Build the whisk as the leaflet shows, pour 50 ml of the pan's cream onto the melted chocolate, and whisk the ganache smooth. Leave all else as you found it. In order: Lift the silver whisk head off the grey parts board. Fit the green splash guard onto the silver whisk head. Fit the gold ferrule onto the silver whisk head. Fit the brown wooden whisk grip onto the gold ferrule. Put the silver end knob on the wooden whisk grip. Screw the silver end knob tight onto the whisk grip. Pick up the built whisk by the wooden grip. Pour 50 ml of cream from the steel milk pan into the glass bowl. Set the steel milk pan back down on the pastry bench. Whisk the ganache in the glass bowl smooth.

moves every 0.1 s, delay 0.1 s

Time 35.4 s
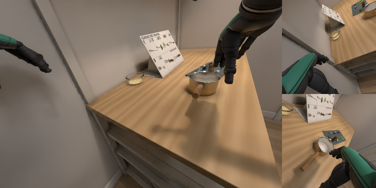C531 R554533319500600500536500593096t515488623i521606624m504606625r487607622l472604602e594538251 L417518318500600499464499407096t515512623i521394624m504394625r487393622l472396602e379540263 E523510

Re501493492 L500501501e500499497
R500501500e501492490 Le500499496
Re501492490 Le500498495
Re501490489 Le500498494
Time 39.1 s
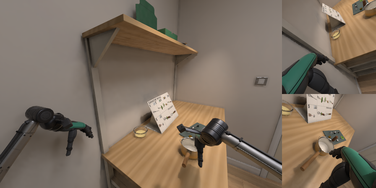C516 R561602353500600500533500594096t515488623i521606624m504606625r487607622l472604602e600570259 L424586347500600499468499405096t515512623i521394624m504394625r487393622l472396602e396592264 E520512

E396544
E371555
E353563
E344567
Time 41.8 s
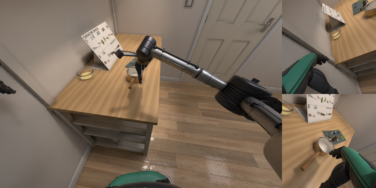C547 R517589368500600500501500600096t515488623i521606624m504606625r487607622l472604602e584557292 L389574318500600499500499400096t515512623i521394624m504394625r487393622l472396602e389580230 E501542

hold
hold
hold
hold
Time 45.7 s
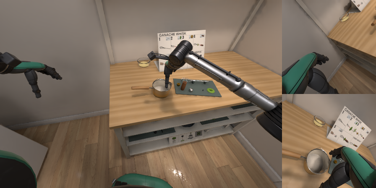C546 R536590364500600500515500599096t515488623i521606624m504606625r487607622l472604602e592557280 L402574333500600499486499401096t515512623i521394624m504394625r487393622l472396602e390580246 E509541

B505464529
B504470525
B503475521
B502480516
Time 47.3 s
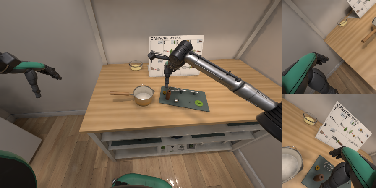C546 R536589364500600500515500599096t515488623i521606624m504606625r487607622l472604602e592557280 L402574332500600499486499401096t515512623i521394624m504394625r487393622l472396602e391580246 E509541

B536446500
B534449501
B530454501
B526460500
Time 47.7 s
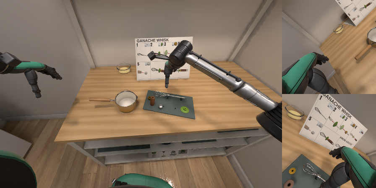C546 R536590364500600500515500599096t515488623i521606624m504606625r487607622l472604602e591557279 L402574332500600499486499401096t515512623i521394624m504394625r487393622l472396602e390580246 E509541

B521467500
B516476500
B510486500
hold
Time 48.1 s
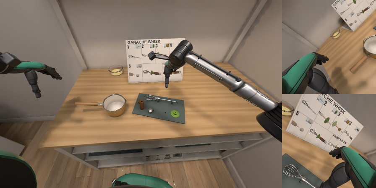C546 R536590364499600500515500599096t515488623i521606624m504606625r487607622l472604602e591557279 L402574332500600499486499401096t515512623i521394624m504394625r487393622l472396602e389580246 E509541

hold
hold
hold
hold
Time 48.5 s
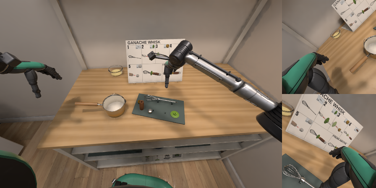C546 R536589364500600500515500599096t515488623i521606624m504606625r487607622l472604602e593557280 L402574333500600499486499401096t515512623i521394624m504394625r487393622l472396602e391580246 E509541

hold
hold
hold
hold
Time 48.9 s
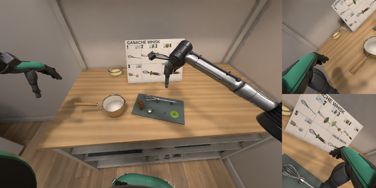C546 R536590364500600500515500599096t515488623i521606624m504606625r487607622l472604602e592557280 L402574332500600499486499401096t515512623i521394624m504394625r487393622l472396602e391580246 E509541

hold
R503500497500497500500 L512502503499500500500t500497501i500503501m500504500r500504500l500503502
R506501493500494500500 L524504506498501500500t500491501i500509501m500509500r500510500l500507504
R510502490500490501500 L535506509497501501500t500488501i500511501m500512500r500512500l500509504
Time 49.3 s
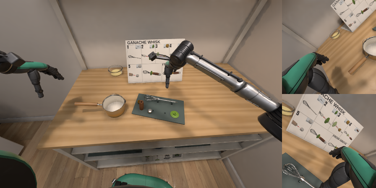C546 R538590363500600500510500599096t515488623i521606624m504606625r487607622l472604602e594558278 L407575334500600498486498401094t515508624i521399625m504398625r488398622l472399604e391579247 E509541

R512502488500488501500 L543508511497501501500t500488500i500512500m500512500r500512500l501509504
R514502486499486501500 L548509513497501501500t500489500i500511500m500512500r500512500l501508503
R514502485499485501500 L550509513497502500500t500488500i500511500m500512500r500512500l500509502
R514502484499485501500 L550510513496502500500t500487500i500511500m500512500r500512500l500509501e508495529
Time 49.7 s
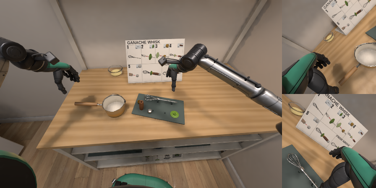C546 R543591357499600500490500599096t515488623i521606624m504606625r487607622l472604602e603559271 L427579339498600492484492402063t515493624i521414626m504414625r488414622l473411609e390575256 E509541

R514502484499485500500 L550510513496501500500t500497500i500501500m500501500r500504500e516501533
R515502485500485500500 L550510513497501500500t500488499i500505500m500502500r500504500l500505500e522505534
R514502485500486501500 L550510512497502500500t500498500i500504500m500504500r500503500l500504500
R514502485499486501500 L550510512496502500500t500498500m500505500
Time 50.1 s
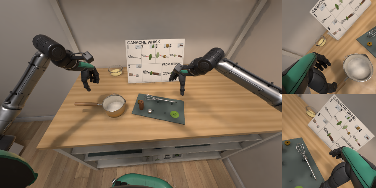C546 R549591350499600500468500595096t515488623i521606624m504606625r487607622l472604602e611558263 L448584344497599486482486403046t515482624i521421626m504420625r488421622l472419609e399576271 E509541

R514502485499485501500 L550510512496502500500t500495499i500504499
R514502485499485501500 L550510513497501500500t500501500i500501500m500501500
R514502485499485501500 L550510512497501500500t500501500
R514502485499485501500 L549510512496502500500
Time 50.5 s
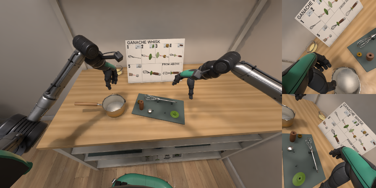C546 R555592343498600498447500585096t515488623i521606624m504606625r487607622l472604602e617557256 L470588349495598480480479404044t515482624i521424625m504423625r488423622l472420609e414578284 E509541

R514502485499485501500 L549510512496502501500
R514502485499485501500 L549510512497501501500
R514502485499485501500 L549510512497501500500
R514502484499485501500 L550510512496502500500
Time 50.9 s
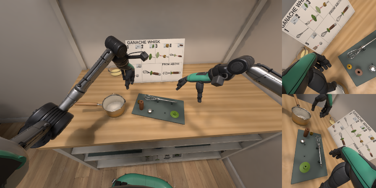C546 R561593337498600497430500571096t515488623i521606624m504606625r487607622l472604602e620556250 L491592354493596474478473406044t515483624i521423626m504423625r488423622l472420609e431576293 E509541

R514502484499486500500 L549511512496502500500
R514502485500486500500 L544513510497501500500
R514502485499485501500e505495491 L536516508498501500500e524487509
R514502485499486501500 L524521506e508487507
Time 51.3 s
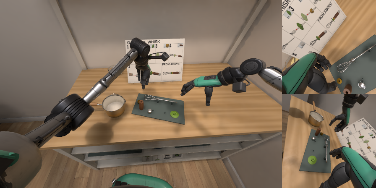C546 R567594330498600496416500554096t515488623i521606624m504606625r487607622l472604602e622555245 L510598359491595469476467408044t515483624i521423626m504423625r488423622l472420609e447571299 E509541

R511501487500487500500 L511524504500500499500e500495502
R509502489499489500500 L503523501e498504498
R507501492499492501500 L500519500
L499511501
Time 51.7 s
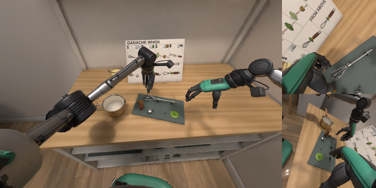C546 R572595325498600495408500539096t515488623i521606624m504606625r487607622l472604602e624554243 L514607360491594468476467409044t515483624i521423626m504423625r488423622l472420609e448571299 E509541

R501499499500499500500
hold
hold
L499503498
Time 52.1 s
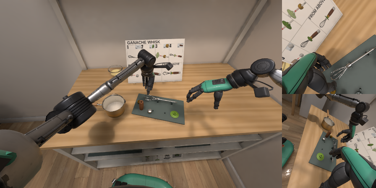C546 R572595325498600495408499538096t515488623i521606624m504606625r487607622l472604602e624554243 L513608360492595469476468409044t515483624i521423626m504423625r488423622l472420609e447571299 E509541

L499508498501499500500
L499512498
L499515497501499500500
L499516498
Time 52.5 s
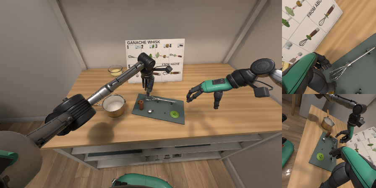C546 R572595325498600495408500538096t515488623i521606624m504606625r487607622l472604602e624554243 L513613359492595470477469408044t515483624i521423626m504423625r488423622l472420609e446574297 E509541

L499515499
L500515499
L500514499
L500511500
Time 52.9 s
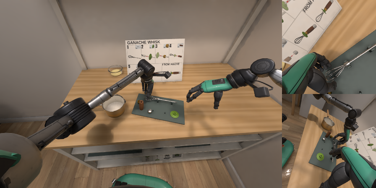C546 R572595325498600495408500538096t515488623i521606624m504606625r487607622l472604602e624554243 L513620359492595470477469408044t515483624i521423626m504423625r488423622l472420609e446576296 E509541

L500508500
L500504500
hold
L500500500
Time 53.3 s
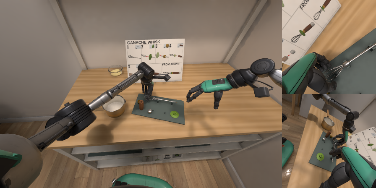C546 R572595325498600495408500538096t515488623i521606624m504606625r487607622l472604602e624554243 L513622359492595470477469408044t515483624i521423626m504423625r488423622l472420609e446577295 E509541

hold
Lt500498500i500504500m500503500r500503500l500504500
Lt500495500i500506500m500505500r500505500l500506500
Li500506500m500505500r500505500l500506500
Lt500496500i500506500m500505500r500505500l500506500
Lt500497500i500506500m500505500r500505500l500505500
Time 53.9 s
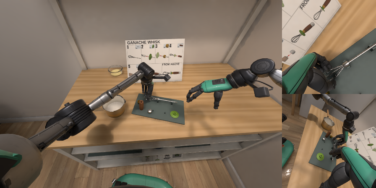C546 R572595325498600495408500538096t515488623i521606624m504606625r487607622l472604602e624554243 L513622359492595470477469408033t515478624i521430626m504429625r488428622l472427609e446577295 E509541

Lt500497500i500506500m500505500r500505500l500505500
Lt500496500i500506500m500505500r500505500l500505500
Lt500501500i500501500m500505500r500505500l500505500
Lm500505500r500505500l500505500
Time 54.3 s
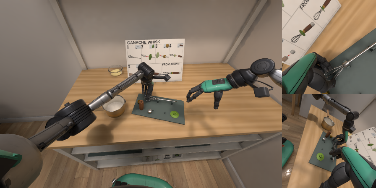C546 R572595325498600495408500538096t515488623i521606624m504606625r487607622l472604602e624554243 L513622359492595470477469408026t515476624i521436626m504435626r488435622l472434609e446577295 E509541

Lm500506500r500505500l500505500
Lt500498500i500502500m500501500r500506500l500505500
Lt501487498i500508498m500502498
Lt502477494i500513496m500505497
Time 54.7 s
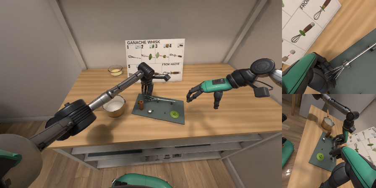C546 R572595325498600495408500538096t515488623i521606624m504606625r487607622l472604602e624554243 L513622359492595470477469408024t515477624i521437626m504437626r488441622l472440609e446577295 E509541

Lt502471490i499515494m500508496r500505498
Lt502473491i499514495r501506498
Li499515494m501510496l500501500
Li499515495
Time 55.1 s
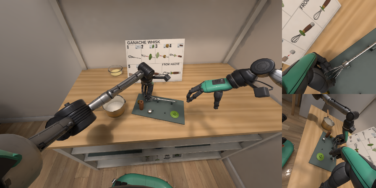C546 R572595325498600495408500538096t515488623i521606624m504606625r487607622l472604602e624554243 L513622359492595470477469408020t516474624i521438625m504437625r487441622l472441609e446577295 E509541

Lt501474491
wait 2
Rr500499500
Ri501500500m501500500r500480501l501492504
Ri502500500r501448487l503463506
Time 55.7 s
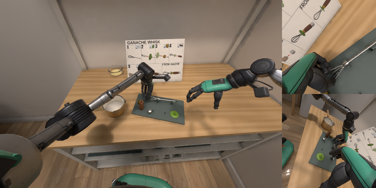C546 R572595325498600495408500538096t515488623i521606624m504606625r487601622l472603603e624554243 L513622359492595470477469408020t516474624i520438625m504437625r488442622l472441609e446577295 E509541

Ri502500500m502500500r502438457l507439486
Rr502460447l506448460
Rl504475456
Rr501499488l500497475
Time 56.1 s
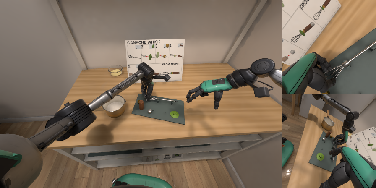C546 R572595325498600495408499538096t515488623i523606624m506606625r490540571l479538571e624554243 L513622359492595470477469408020t516474624i520438625m504437625r488442622l472441609e446577295 E509541

Rr500500498l501500492 Lt500474491m500509497r500506497
Rt500502501i500494501m500497500r500500497l500500495 L500499500
Rt500508501i500489501m500492500l500500496 L500495500
Rt500511501i501486501m500488500 L500489500
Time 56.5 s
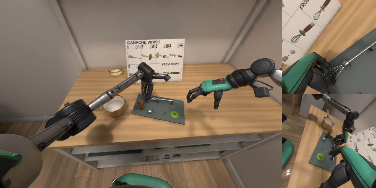C546 R572595325498600495408500538094t515491624i523599625m506603625r490540567l478539561e624554243 L513622359492595470477469408020t516474624i520438625m504438625r487443621l472441609e446577295 E509541

Rt500512501i501488500m500488500 L500484500
Rt500512500i500489500m500488500 L500481500500499499500
Rt500512500i500489500m500488500 L501479501501498497500
Rt500512500i500489500m500488500 L503478502502497494500t499474491i500516494r501504499
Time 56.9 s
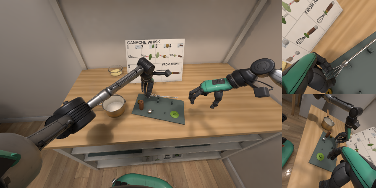C546 R572595325498600495408500538063t515507624i524583626m506587625r490540566l478539560e624554243 L513614359494595471478470407020t516473624i520438625m504438625r487443621l472441609e446575296 E509541

Rt500512500i500488500m500488500 L505479503503495490500
Rt500510500i500493500m500488500 L506481503504493487500
Rt500510500i500494500m500495500 L507482503504491486500
Rt500503500i500496500m500495500 L507484501504491485500
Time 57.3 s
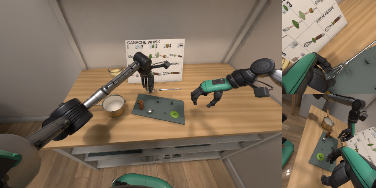C546 R572595325498600495408499538037t515520625i524572626m506573625r490540566l478539560e624554243 L517605361514596476483479404020t516473624i521438625m504437626r487442622l472441609e443577295 E509541

Rt500503500m500497500 L506487495505491485500t499474491r501506498e485512489
Ri500498499m500498499 L503492487505491485500
R500500499t500510498i499495499m500496499r500500498l501500498 L501496480505492485500
Rt500502500i500499500m500499500r500500499l501500500 L499498475505492485500
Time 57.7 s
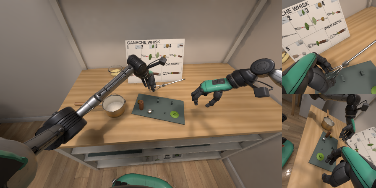C546 R572595325498600495408499538029t515524624i524568625m506570625r490540566l479539559e624554243 L520601356538592487492489401020t516473624i521438625m504437626r487442622l472441609e435584288 E509541

Rt500506499i500498500m500497500r500500499l500500499 L499499472505491485500
Rt500497501i500503501m500501501r500500501l500500501 L500500472505491485500
L501501472505492485500
L500501472505492485500
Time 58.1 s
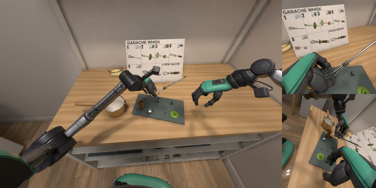C546 R572595325497600495408499538028t515526624i523568626m506569625r490540566l479539560e624554243 L520601344559581500504497400020t516473624i521438625m504437626r487442622l472441609e427594273 E509541

L501501471505492485500
R498500500 L501501472505491485500e489515461
R492504502 L501501472504491485500e492513459
R483509504 L501502472504492485500
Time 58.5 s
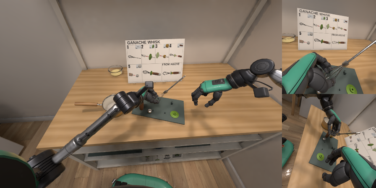C546 R571596325497600495408499538029t515525625i523569626m506569626r490540566l479539560e623554244 L521600332575565514517502401020t515473624i521438625m504437626r487442622l472441609e423601256 E509541

R473514506 L498503472505492485500t498474491r502506497
R466519507 L494506473505492485500
R463521507 L484510476505492485500
R465521507 L474515479505491485500
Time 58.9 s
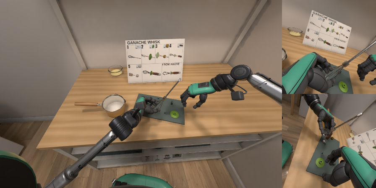C546 R557604328498600495408500538029t515525625i523569626m506569626r490540566l479539560e619560250 L518601322585545528529504404020t515474624i521439625m504437626r488442621l472441609e421603232 E509541

R473522505 L465521481505491485500i499515495r501505498
R483523504 L461524482505492485500
R492520502 L460525482505492486500
R497515500 L461525483504492486500
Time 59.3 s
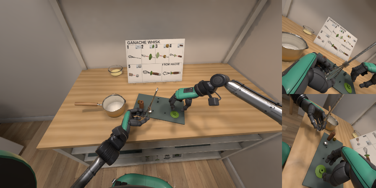C546 R549613330498600495408500538029t515525625i523569626m506569626r490540566l479539560e614565254 L503609315588523541542502409020t514473624i521439625m504437626r488441622l472441609e425596202 E509541

R500508499 L467520486504493488500
L475515490503494491500
L487508495
hold
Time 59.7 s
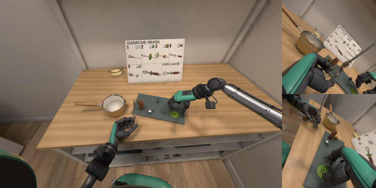C546 R549615330498600495408500538029t515525625i523569626m506569626r490540566l479539560e614566254 L492615310587509549549500413020t514473624i521439625m504437626r488441622l472441609e435591189 E509541

hold
R500500500 L500500500
R500501500 Lt500474491
R500504501
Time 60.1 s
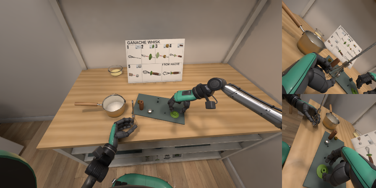C546 R549616330498600495408500538029t515525625i523569626m506569626r490540566l479539560e614566253 L492615310587509549549500413020t514473624i521439625m504437626r488441622l472441609e435591189 E509541

R500508502
R500513503
R499515503
R499515501
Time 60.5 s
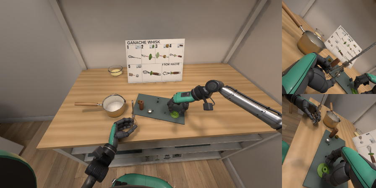C546 R549621331498600495408500538029t515525625i523569626m506569626r490540566l479539560e613568254 L492615310587509549549500413020t514473624i521439625m504437626r488441622l472441609e435591189 E509541

R500512500e499501501
R501509500 Lt501474491
R500505500
R500505500
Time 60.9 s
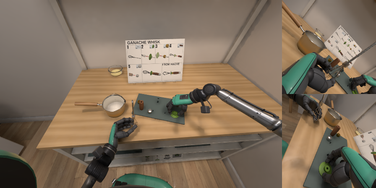C546 R549624332497600496408499538029t515524625i523569626m506568625r490540566l479539560e612568254 L492615311587509549549500413020t515473624i521439625m504437626r488441622l472441609e435591189 E509541

hold
R501504499499500499500
Rm500502501
Rt500501499
Rt500505499i500496499m500500501
R501502499t500503500i500493500m500497502
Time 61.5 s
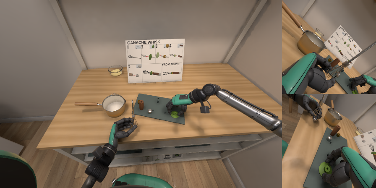C546 R548624332498600496408499538029t515524624i523569626m506568624r490540566l479539560e612568255 L492615311587509549549500413020t515473624i521439625m504437626r488441622l472441609e435591189 E509541

R501500500t500501500m500497501
R501500500i501500500m500496501
Rm500495500
Ri500502500m500495500
